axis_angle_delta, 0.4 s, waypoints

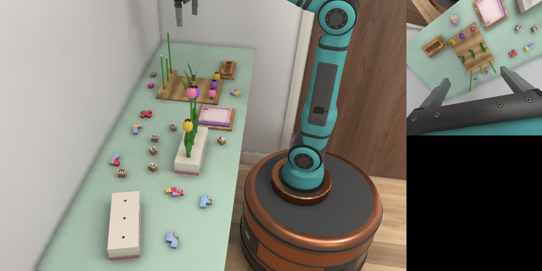R 592 40 329, 0 0 -100, 0 100 0, 109. Base. Camera -112 1329 949, 34 -70 -63, -90 -45 0

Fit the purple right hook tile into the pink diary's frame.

position: 1.0 6.1 -1.2; rotation: 0.00 0.00 1.00 25.2; gripper: 3.7
base: 0.0 0.0 0.0
